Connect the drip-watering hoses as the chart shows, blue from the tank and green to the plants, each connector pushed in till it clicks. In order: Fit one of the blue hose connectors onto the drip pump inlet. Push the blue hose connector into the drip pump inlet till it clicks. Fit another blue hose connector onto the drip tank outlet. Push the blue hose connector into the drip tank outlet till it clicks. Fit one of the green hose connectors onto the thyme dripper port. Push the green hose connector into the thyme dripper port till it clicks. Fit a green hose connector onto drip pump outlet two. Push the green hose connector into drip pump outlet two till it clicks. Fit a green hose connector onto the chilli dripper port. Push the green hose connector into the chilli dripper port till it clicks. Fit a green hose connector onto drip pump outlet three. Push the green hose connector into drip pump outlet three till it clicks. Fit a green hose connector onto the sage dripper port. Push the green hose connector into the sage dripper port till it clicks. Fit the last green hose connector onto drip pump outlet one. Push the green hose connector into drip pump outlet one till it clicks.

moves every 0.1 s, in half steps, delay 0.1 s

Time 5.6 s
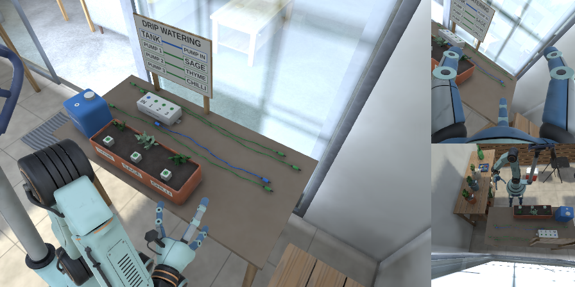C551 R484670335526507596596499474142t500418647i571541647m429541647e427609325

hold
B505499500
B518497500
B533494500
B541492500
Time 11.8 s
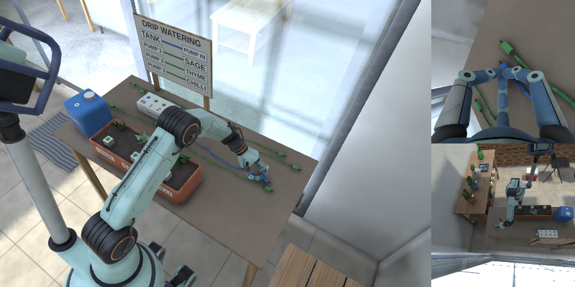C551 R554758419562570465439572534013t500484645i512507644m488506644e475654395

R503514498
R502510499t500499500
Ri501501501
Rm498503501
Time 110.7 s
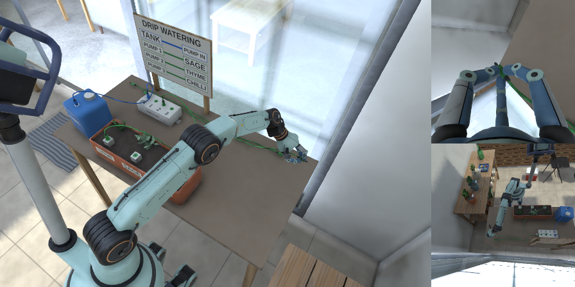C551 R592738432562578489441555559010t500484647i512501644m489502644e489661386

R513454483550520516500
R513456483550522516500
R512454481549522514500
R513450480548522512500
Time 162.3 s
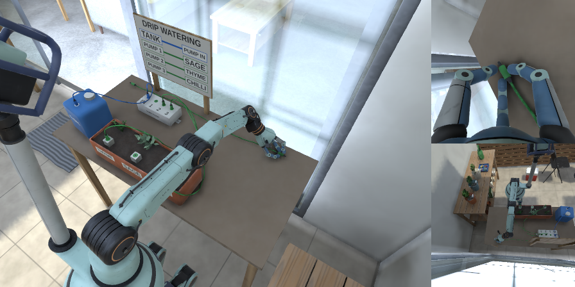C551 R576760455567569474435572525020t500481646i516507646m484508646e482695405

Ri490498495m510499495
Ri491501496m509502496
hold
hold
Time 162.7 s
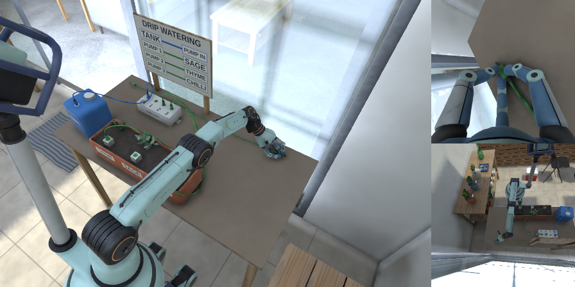C551 R576760455567569474435572525012t500485647i513503645m488504645e482695405

hold
hold
hold
Ri482493489m518492489
hold
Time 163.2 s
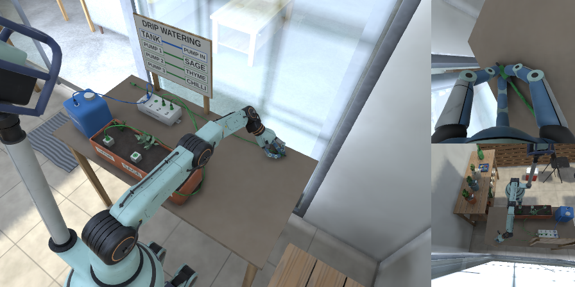C551 R576760455567569474435572525012t500485647i513504645m488505645e482695405

hold
Ri483497491m516496491
Rt500502500
hold
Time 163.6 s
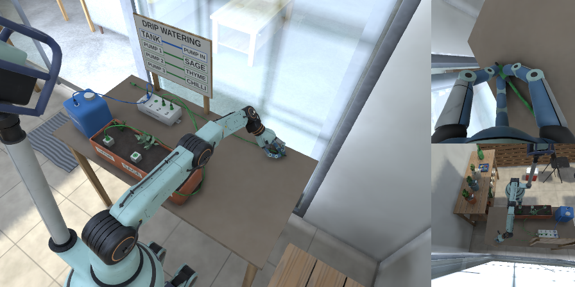C551 R576760455567569474435572525011t500484647i513501644m489502644e482695405

Rt500503499
hold
hold
R500488500
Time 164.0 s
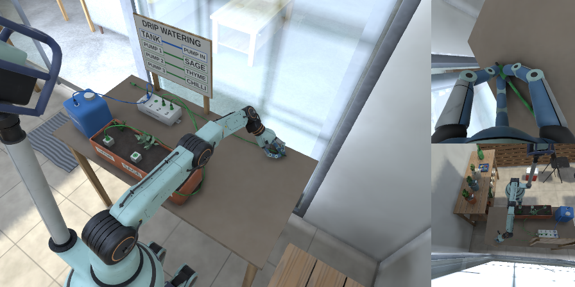C551 R576760455567569474435572525011t500484647i513501644m489502644e482695405

R500474500
R500456500
R502444499504500502500
R509436487519500504500
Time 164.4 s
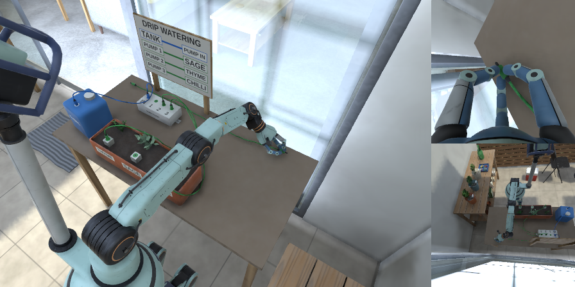C551 R576753455567569475435572525011t500484647i513501644m489502644e482691405

R516434476536502505500
R517440471547508508500
R515450474551514513500
R515456479550518516500
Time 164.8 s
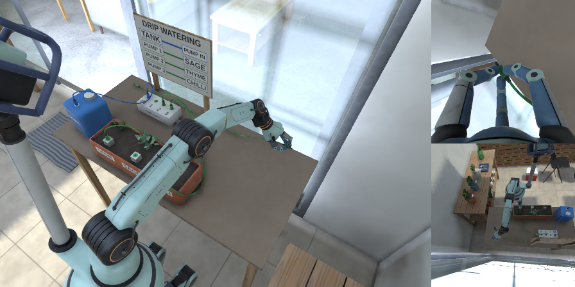C551 R579740450563577493433559546011t500484647i513501644m489502644e483668397

R515458479549520519500
R516458476549524519500
R516458476548526520500
R517456475545526519500
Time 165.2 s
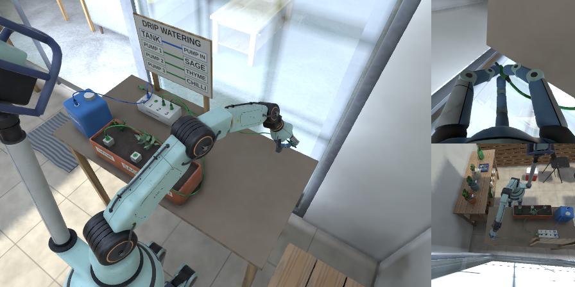C551 R582730446552584516440523576010t500484647i513501644m489502644e485653384

R520450471544526517500
R525436461539524513500
R535416450533522508500
R543404440522520498500
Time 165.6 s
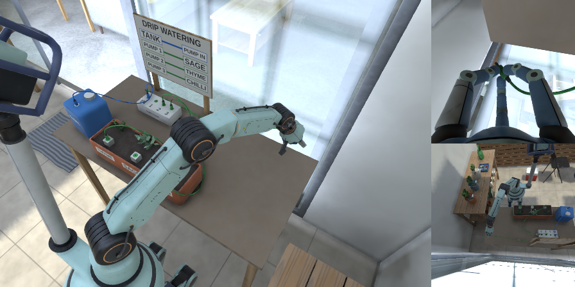C551 R587718439548582530453496588010t500484647i513501644m489502644e486647377

R547398435515518490500
R546398434513516487500
R546398431512516485500
R547398428512516485500
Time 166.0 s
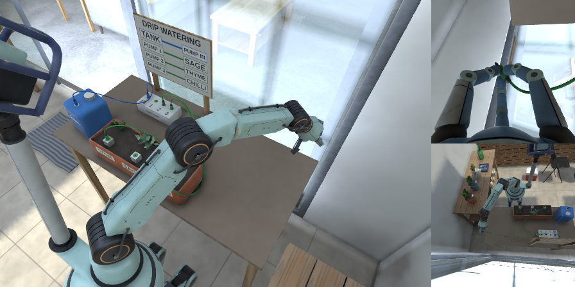C551 R597696425558574533464487592010t500484647i513501644m489502644e484638368

R545400429509514485500
R544398427509514485500
R543398429509514485500
R541400427510514482500
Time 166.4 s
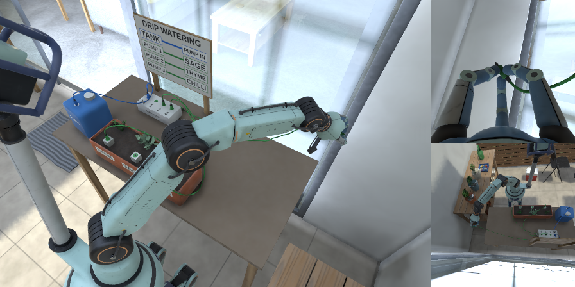C551 R608671407571563531474482595010t500484647i513501644m489502644e483633359

R540400425512516481500
R538402424511516479500
R538400422511514479500
R537402423510514478500
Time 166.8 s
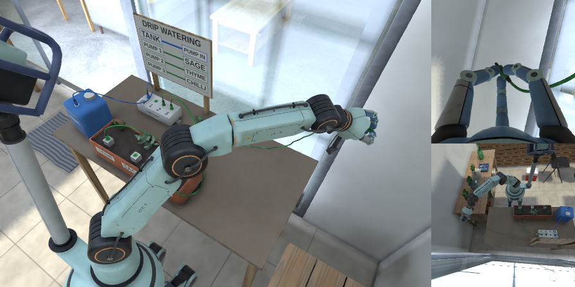C551 R616651393581552528480478596010t500484647i513501644m489503644e482631354

R536408426508514479500
R529422437505510482500
R523440450503508486500
R517458463501506490500
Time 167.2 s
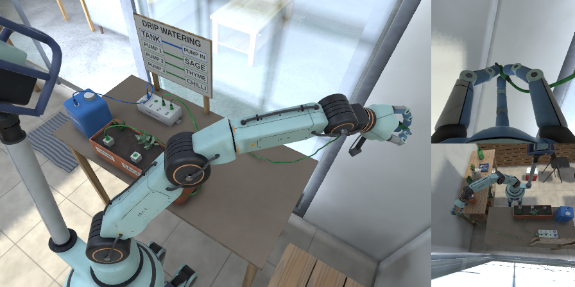C551 R623632377589538524485476596010t500484647i513501644m489503644e485631349

R511470476499502494500
R505486490498500497500
hold
hold
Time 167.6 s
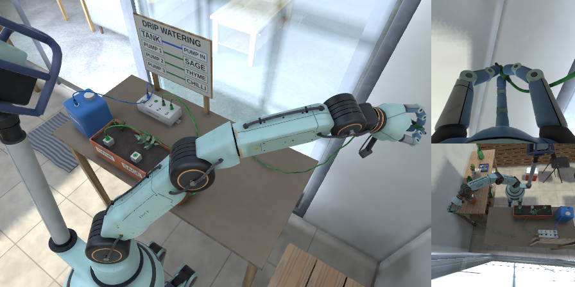C551 R625627373591535522486477596010t500484647i513501644m489503644e487633347

hold
hold
hold
hold
hold
